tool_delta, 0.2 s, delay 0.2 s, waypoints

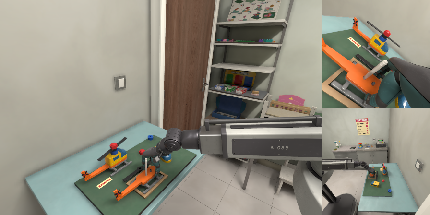R -40 553 607, 0 100 -1, -77 1 64, 48, tips 16 11 123, 25 74 124, 7 74 125, -8 29 65, -17 31 56. Base. Camera 613, 1 37 93, 100 -2 0

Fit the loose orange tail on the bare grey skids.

R489502485500500512515t499493498i500510499m500512498r500500503l500500508 B499500500
